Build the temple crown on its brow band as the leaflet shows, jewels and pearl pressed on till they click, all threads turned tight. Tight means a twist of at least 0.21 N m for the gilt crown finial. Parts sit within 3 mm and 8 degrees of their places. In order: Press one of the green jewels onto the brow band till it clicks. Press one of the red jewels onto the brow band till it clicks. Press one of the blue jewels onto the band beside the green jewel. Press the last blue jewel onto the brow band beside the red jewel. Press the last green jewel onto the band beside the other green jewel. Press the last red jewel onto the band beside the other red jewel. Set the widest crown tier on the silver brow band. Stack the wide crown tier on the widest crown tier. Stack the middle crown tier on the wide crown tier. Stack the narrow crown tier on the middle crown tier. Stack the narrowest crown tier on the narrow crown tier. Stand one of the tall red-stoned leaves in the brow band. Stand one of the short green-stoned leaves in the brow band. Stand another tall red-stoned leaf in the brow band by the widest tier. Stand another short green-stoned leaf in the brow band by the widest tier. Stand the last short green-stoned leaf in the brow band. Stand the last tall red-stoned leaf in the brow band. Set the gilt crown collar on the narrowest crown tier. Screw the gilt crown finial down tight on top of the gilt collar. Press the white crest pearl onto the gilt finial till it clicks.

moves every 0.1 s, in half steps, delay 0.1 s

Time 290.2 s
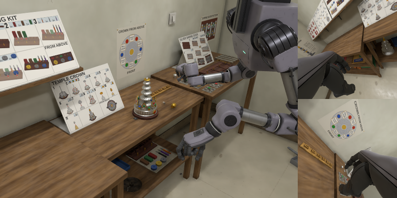C527 R560670671522581554449463578029t515516624i523576626m505543575r489540566l473537559e643633628 L548669472495600494600505497040t515481624i523425625m505426625r489460566l473462559e654633483

R470590471500474472500
R468598471500472474500
R470596473500470474500
R474592476500472472500
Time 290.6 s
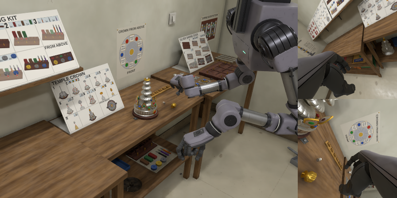C527 R554689666528576559428475565029t515516624i523576626m505543575r489540566l473537559e638638618 L548669472495600493600505497040t515481624i523425625m505426625r489460566l473462559e654633484

R482576480500476476500
R489558487500480482500
R496532496
R500512500498496498500
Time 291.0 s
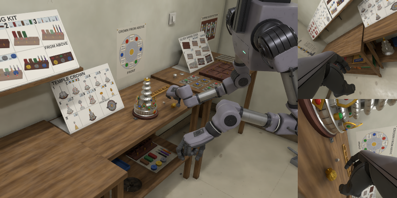C527 R550703662530570564416488552029t515516624i523576626m505543575r489540566l473537559e632641612 L548669472495600493600505497040t515481624i523425625m505426625r489460566l473462559e654633484

R500502500
hold
R500502500
R500512500
R500524500500502500500
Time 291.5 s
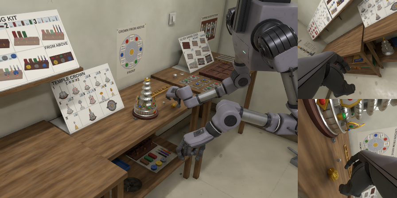C527 R550704662529571564415488552029t515516624i523576626m505543575r489540566l473537559e631641612 L548669472495600494600505497040t515481624i523425625m505426625r489460566l473462559e654633483

R500530500
R498530500500502500500
R500526500
R500520500
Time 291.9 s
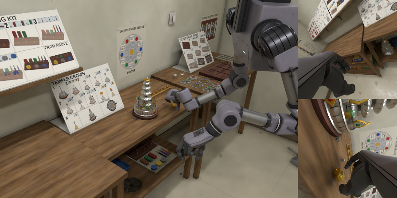C527 R550709662530571564416488553029t515516624i523576626m505543575r489540566l473537559e629641612 L548669472495600494600505497040t515481624i523425625m505426625r489460566l473462559e654633483

R500514500
R500510500
R500506500
hold
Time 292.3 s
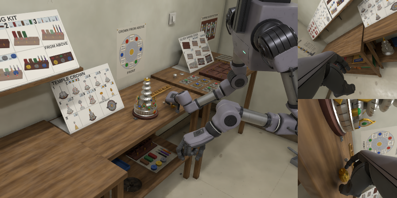C527 R550713662531571564416488553029t515516624i523576626m505543575r489540566l473537559e627642612 L548669472495600494600505497040t515481624i523425625m505426625r489460566l473462559e654633483

hold
Rt500502500i500498500
Rt500505500i499495500
hold
Rt500504500i500495500
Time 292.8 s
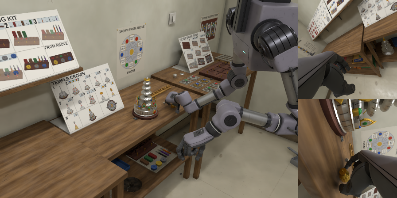C527 R550713662530571564416488553026t515518624i523574626m505543575r489540566l473537559e627642612 L548669472495600494600505497040t515481624i523425625m505426625r489460566l473462559e654633483

Rt500504500i500495500
Rt500504500i500495500
Rt500504500i500495500
Rt500504500i500495500
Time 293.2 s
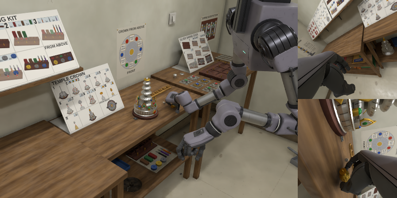C527 R550713662530571564416488553019t515522624i522569626m505543575r489540566l473537559e627642612 L548669472495600494600505497040t515481624i523425625m505426625r489460566l473462559e654633483

Rt500505500i500497500
Rt500508498i499491497m500500499r500500499l500500499
Rt502518495i499482493m500500497r500500497l500500498
Rt503525491i498475489l500500497
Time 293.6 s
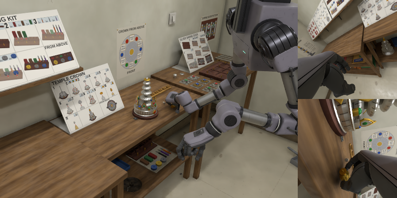C527 R550713662530571564416488553014t515525625i522566626m505543574r489540566l473537559e627642612 L548669472495600494600505497040t515481624i523425625m505426625r489460566l473462559e654633483

R500496500m500500497r500500497
R498478502496502504500t504525492m500500497r500500497l500500498
R492458503487502509500t506525492i498476490m500500497r500500497l500500498
R479440510472504518500m500500497r500500497l500500498
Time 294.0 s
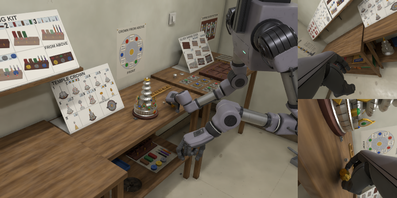C527 R550711662530572563417488554012t512527624i522564625m505543571r489540562l473537556e628642612 L548669472495600494600505497040t515481624i523425625m505426625r489460566l473462559e654633483

R465430515460506527500
R447420514453506530500m500500497r500501497l500501498
R435416507453506530500
R428410498453506530500m500500497r500501498l500501498
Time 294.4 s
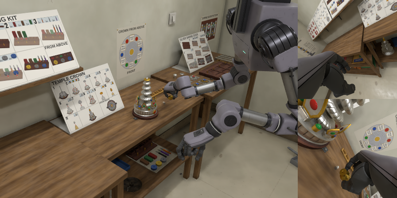C527 R543698664518590541421489560012t513527624i522564625m505544567r489540559l473537554e633639622 L548669472495600494600505497040t515481624i523425625m505426625r489460566l473462559e654633483

R429408490455506528500
R433410482458506525500t506525492m500501498r500501498l500501498
R434412476460504525500
R438414471460504525500
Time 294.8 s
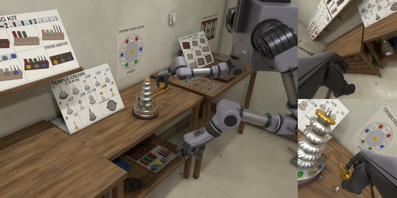C527 R527679661499600509425493566012t513527624i522564625m505544564r488542557l473539552e628633639 L548669472495600494600505497040t515481624i523425625m505426625r489460566l473462559e654633483

R441412465460506527500
R445414459458506527500
R452420454455506528500
R460432452451506530500
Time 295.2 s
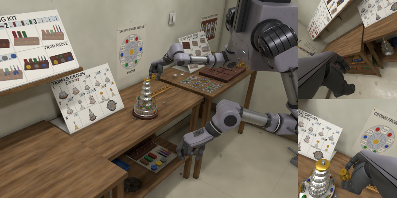C527 R514661652480596481428499570013t513527624i522564625m505544564r488542556l472539551e623626653 L548669472494600494600505497040t515481624i523425625m505426625r489460566l473462559e654633483

R468448453451506532500t507525491m500501499r500501500l500501500
R479478462455506528500
R488502473464504523500
R497512486479502514500
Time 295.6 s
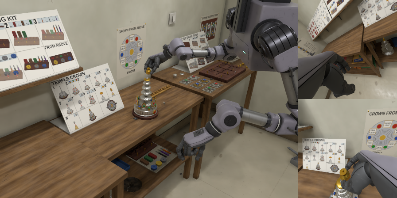C527 R506650642460578452431508572013t514527624i522564625m505545563r488543556l472540551e624619661 L548669472495600494600505497040t515481624i523425625m505426625r489460566l473462559e654633483

hold
hold
hold
hold
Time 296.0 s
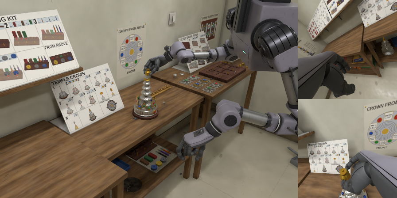C527 R506651640455571446431511571013t515527624i522564625m505545563r488543556l472540551e626619660 L548669472494600494600505497040t515481624i523425625m505426625r489460566l473462559e654633483

R498500500498500500500
R496504500
R496508500498500500500
R498512500
R498512500
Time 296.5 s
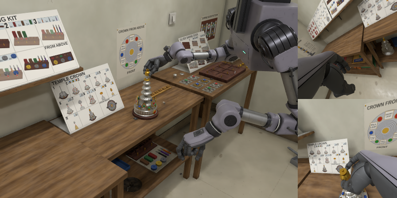C527 R505652640455570445431512571013t515527624i522564625m505545563r488543556l472540551e626620659 L548669472495600494600505497040t515481624i523425625m505426625r489460566l473462559e654633483

R498512500
R500512500
R500512500
R500510500
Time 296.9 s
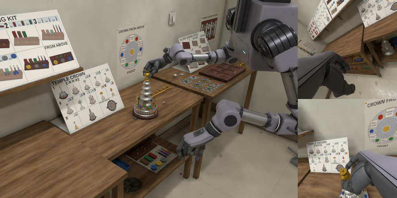C527 R505654639455570445431512571013t515527624i522564625m505545563r488543556l472540551e626622657 L548669472495600494600505497040t515481624i523425625m505426625r489460566l473462559e654633483

R500506500
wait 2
Rt504522493i498479492
Rt502509498i499491497
Rt500499500i500501500
R500498500502498498500
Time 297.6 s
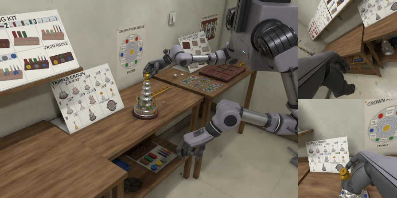C527 R505656639455570445431512571014t515526624i522564625m505545563r488543556l472540551e626623655 L548669472495600494600505497040t515481624i523425625m505426625r489460566l473462559e654633483

R496498500514480499500
R490496497526462500500t500499500i500500499
R486494495530452501500t500498500i500502500
R487496493532450499500t500495500i500506500m500499502r500499502l500499502
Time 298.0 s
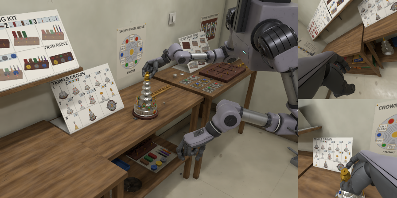C527 R504655639465577447419504558017t515523624i522566625m505545563r488543556l472540551e624621658 L548669472495600494600505497040t515481624i523425625m505426625r489460566l473462559e654633483

R487494493534450499500t501491500i501510501m500498506r500499505l500499504
R489494491534450501500t500488500i501511501m500498507r500499505l501498505
R489496491532452501500t500488500i501512500m500499507r500499505l500498505
R491496493532452499500t500490500i501512500m500500506r500499505l500499504
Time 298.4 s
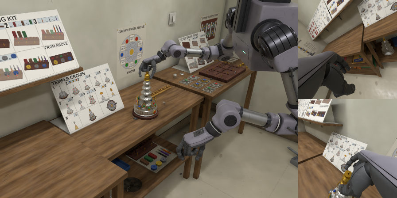C527 R502655638483589458403494525032t515513624i523577626m505543569r488542560l473538555e617620661 L548669472494600494600505497040t515481624i523425625m505426625r489460566l473462559e654633483

R491496491532450499500t500491500i501512500r500499504l500500503
R493496491534450499500t500491500i501511500r500499503
R493498491534450499500l500500501
R495498492534450501500
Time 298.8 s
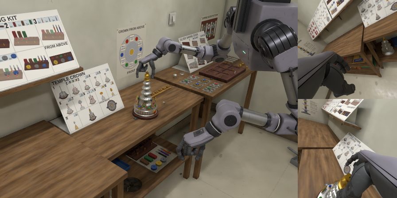C527 R501655637496597477401493487051t515501624i525592626m505543574r489540565l473538559e609622659 L548669472495600493600505497040t515481624i523425625m505426625r489460566l473462559e654633484

R495498494532450501500
R497500492530454499500
R492498477520470500500
R487498465
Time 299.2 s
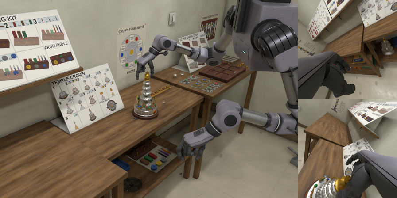C527 R500654636500600499411499454054t515499624i525593626m505543574r489540566l473538559e600626653 L548669472494600493600505497040t515481624i523425625m505426625r489460566l473462559e654633484

R481500466
R476500478
R471500488t500505501
R468500495t498507501
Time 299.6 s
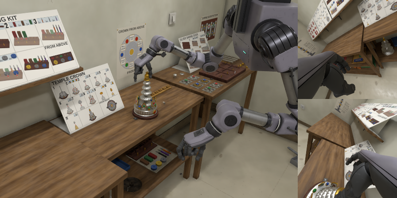C527 R496655630500600500412500452060t518493623i525593626m505543574r489540566l473538559e594631643 L548669472495600493600505497040t515481624i523425625m505426625r489460566l473462559e654633484

R471498506500500500500t495509501
R474498518t493510501
R482500529t491507501
R491500535t487504500
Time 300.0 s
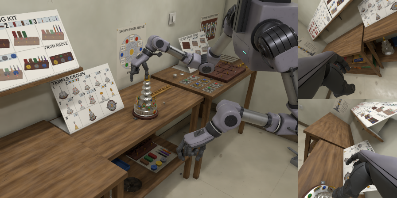C527 R491654630501600499412500453050t523504625i525593626m505543574r489540566l473538559e588632639 L548669472495600493600505497040t515481624i523425625m505426625r489460566l473462559e654633483

R505502533t488497499
R518504528t492492499
R525504516t496488499
R527504508t500486499
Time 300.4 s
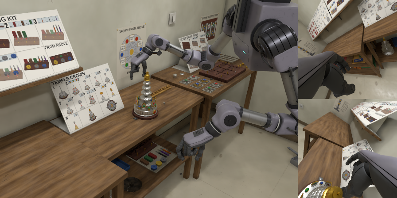C527 R492654636500600500412500452044t508510625i525593626m505543574r489540566l473538559e589629644 L548669472494600494600505497040t515481624i523425625m505426625r489460566l473462559e654633483

R526504496t503488499
R525502486t505490499
R518502479t508494500
R506500474t509498500
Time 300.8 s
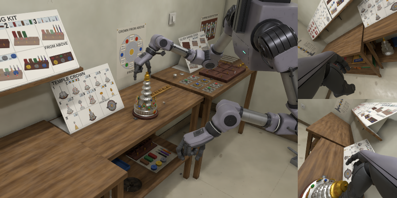C527 R497654635500600500412500452059t508494623i525593626m505543574r489540566l473538559e594629648 L548669472495600494600505497040t515481624i523425625m505426625r489460566l473462559e654633483

R494500475t508502501
R486500479t506505501
R479500486t503507501
R472500494t500509501
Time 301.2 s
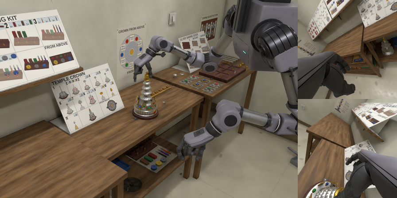C527 R496655630500600500412500452062t519491623i525593626m505543574r489540566l473538559e593631643 L548669472495600494600505497040t515481624i523425625m505426625r489460566l473462559e654633483

R472500504t497510501
R475498516t495508501
R484498527t494506501
R493500534t492502500
